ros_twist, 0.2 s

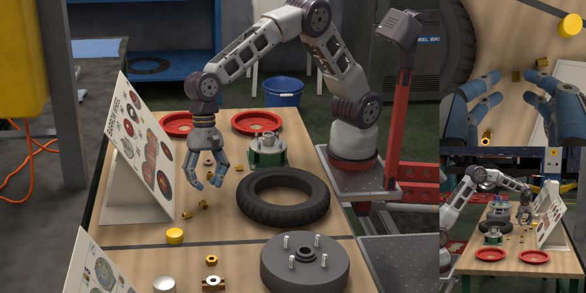R 826 408 71, -1 29 -96, 94 32 9, 31, tips 18 -24 146, 18 24 147, -18 23 147, -18 -23 146. Base. Camera 869 1739 866, -5 -89 -46, -100 6 -1

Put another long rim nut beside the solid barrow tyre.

twist: {linear: {x: 0.011, y: 0.105, z: -0.071}, angular: {x: -0.85, y: -0.05, z: 0.31}}
gripper: {position: 0.031}
thumb: {thumb_x: 0.000, thumb_y: 0.000, thumb_z: 0.000}
index: {index_x: 0.000, index_y: 0.000, index_z: 0.000}
middle: {middle_x: 0.000, middle_y: 0.000, middle_z: 0.000}
ring: {ring_x: 0.000, ring_y: 0.000, ring_z: 0.000}
cmd_vel: {linear: {x: 0.000, y: 0.000}, angular: {z: 0.00}}
